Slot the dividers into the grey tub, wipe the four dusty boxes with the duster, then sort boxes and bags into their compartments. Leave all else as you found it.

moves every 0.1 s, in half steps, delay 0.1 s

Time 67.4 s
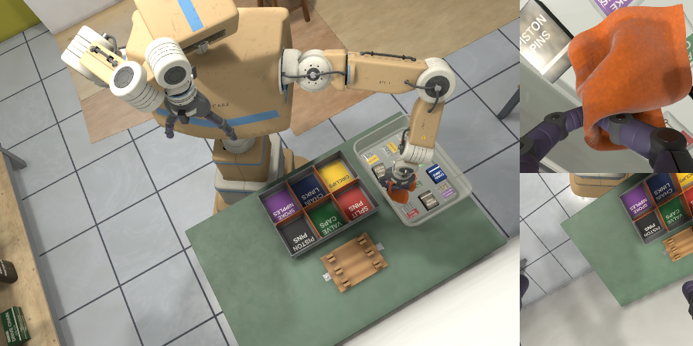C567 R440705356499600491599500489126t500426646i500574647e390666386 L569847367500600500596500471002t500498643i500480644e577730396

L533498480
L530496504t500478485i500536482
L518496524t500483490i500528488
L502498538t500488494i500520493
L484498543t500490495i500517495
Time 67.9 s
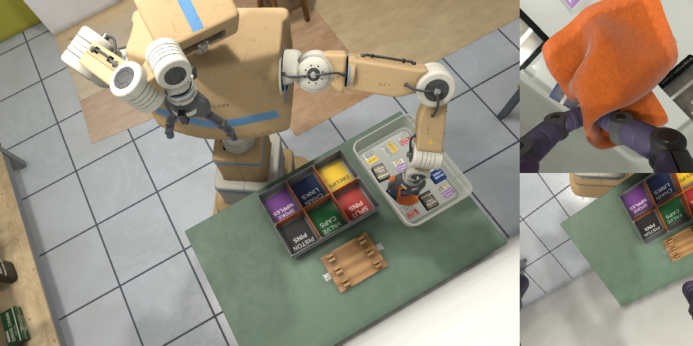C567 R440705355499600491599500489126t500426646i500574647e390666386 L576848364500600500596500471002t500498643i500480644e577731395

L469498537i500518494
L462498523t500489494
L465500500
L477498479
L495498465
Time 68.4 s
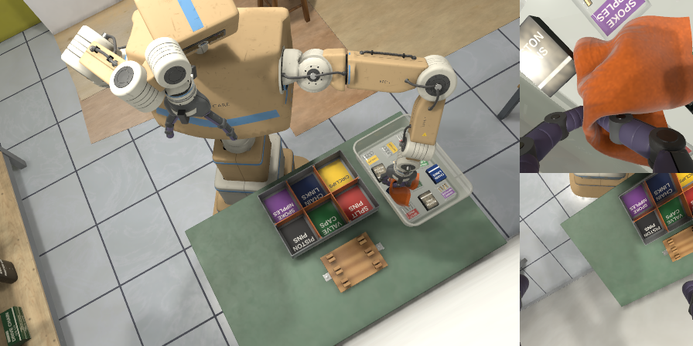C567 R440705356499600491599500489126t500426646i500574647e390666386 L570848370500600500596500471003t500498644i500479645e577729397

L515498461
L526498466t500486492i500523491
L535496481t500483490i500527489
L530496502t500484490i500526489
L520498524t500489494i500518494
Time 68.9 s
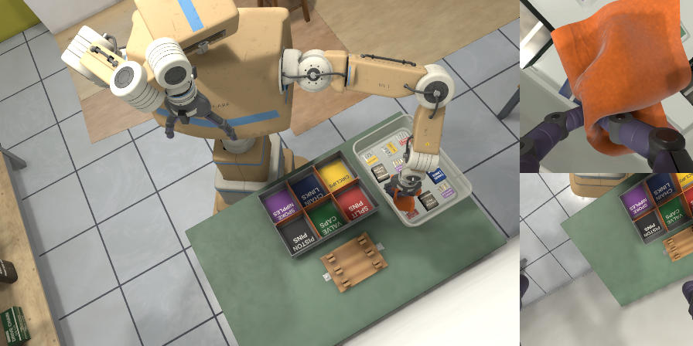C567 R440705355499600491599500489126t500426646i500574647e390666386 L574848362499600500596501471002t500498644i500479645e576732394

L501498540
L483498545
L467498536
L460498522
L466498501
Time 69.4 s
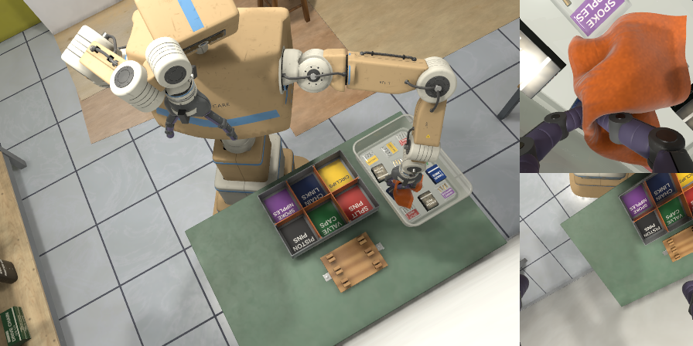C567 R440705356499600491599500489126t500426646i500574647e390666386 L573849370500600500596500471003t500498644i500479645e577729397

L477498479
L489498474
hold
Lt500487493i500521492
Lt500484491i500525490
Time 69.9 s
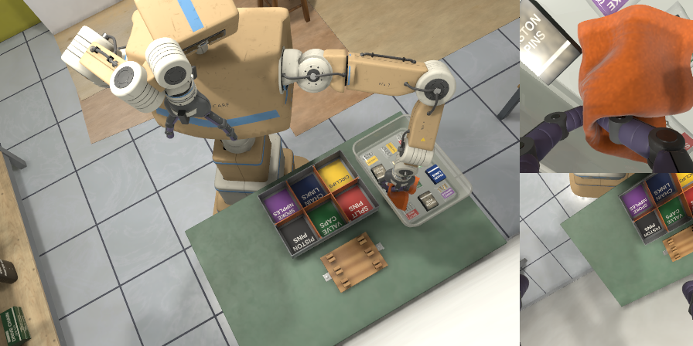C567 R440705355499600491599500489126t500426646i500574647e390666386 L569849367500600500596500471003t500498644i500479645e577731396

Lt500481488i500530486
Lt500479486i500534484
Lt500476483i500538480
Lt500474481i500541477
L495482503
L494464507
L491444518
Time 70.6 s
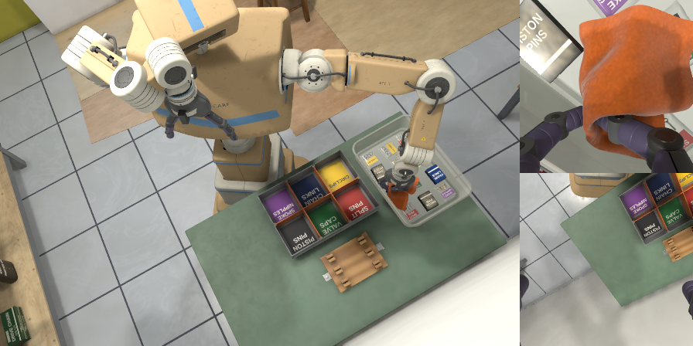C567 R440705355499600491599500489126t500426646i500574647e390666386 L568847367499600500596500470002t500497644i500479645e577730396

L486432535501500498500t500477484i500537481
L475446557t500482489i500529487
L467478578
L469514572t500481488i500531486
L478536548t500486492i500523491
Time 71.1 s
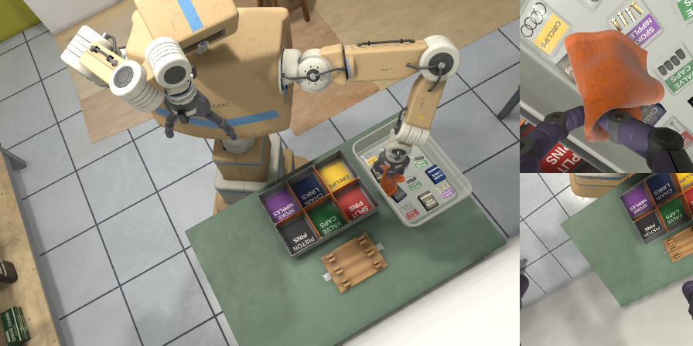C567 R440705356499600491599500489126t500426646i500574647e390666386 L563837380501600500596499470002t500498644i500479645e578719405

L485546529t500489493i500519493
L493542517t500488493i500520493
L497528510
Li500519493
hold
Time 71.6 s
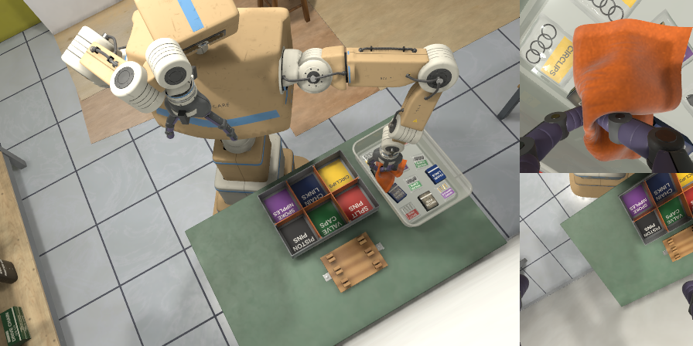C567 R440705355499600491599500489126t500426646i500574647e390666386 L561847385500600500596500470002t500498644i500479645e578725402

hold
L498498501
L493498490
L488498478
L499498475
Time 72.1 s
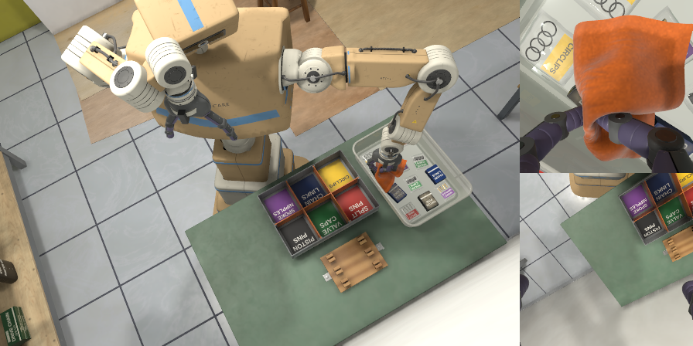C567 R440705356499600490599500489126t500426646i500574647e390666386 L561847384500600500596500470002t500498644i500479645e578725401

L518498482
L525498499i500521492
L521498521i500519493
L506498539
L488498549
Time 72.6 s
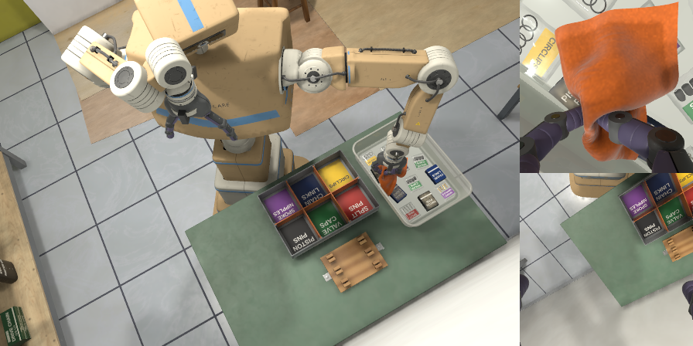C567 R440705356499600491599500489126t500426646i500574647e390666386 L565847383500600500596500470002t500498644i500479645e578725401

L474498540
L467498528
L468498503
L476498483
L491498464
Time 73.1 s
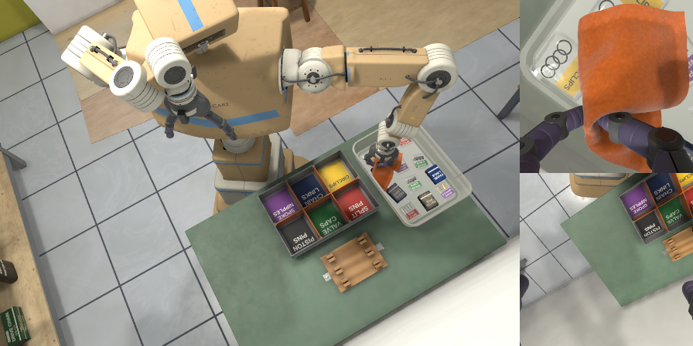C567 R440705356499600491599500489126t500426646i500574647e390666386 L558847389500600500596500470002t500498644i500479645e578725402

L506498456
L521498464i500520493
L529498477t500485491i500525490
L529498500t500483489i500527488
L523498523t500488493i500519493
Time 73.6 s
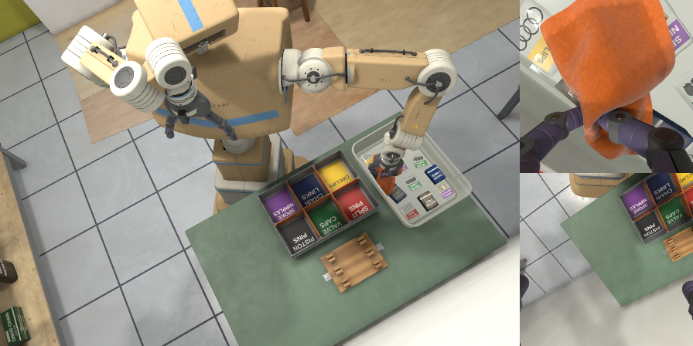C567 R440705355499600491599500489126t500426646i500574647e390666386 L562848380500600500596500470002t500498644i500479645e577727400

L507498540
L489498547
L474498540
L466498526
L468498503
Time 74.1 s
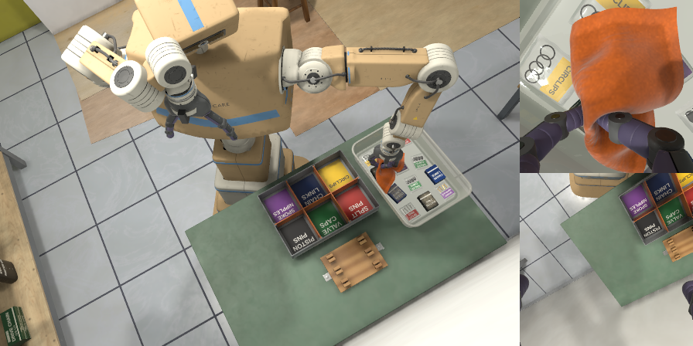C567 R440705356499600490599500489126t500426646i500574647e390666386 L562848389500600500596500470002t500498644i500479645e578725402

L474500482
L490500464
L506498456
L522498465
L530498475t500486492i500523491
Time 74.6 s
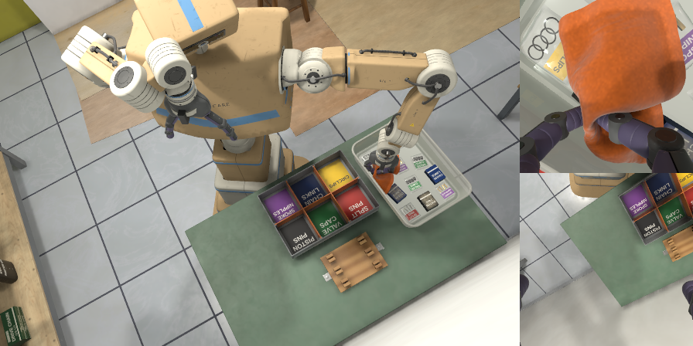C567 R440705355499600491599500489126t500426646i500574647e390666386 L559848382500600500596500470002t500498644i500479645e577727400

L529498500t500485491i500525490
L523496521t500488493i500519493
L505498541
L490498549
L476498541
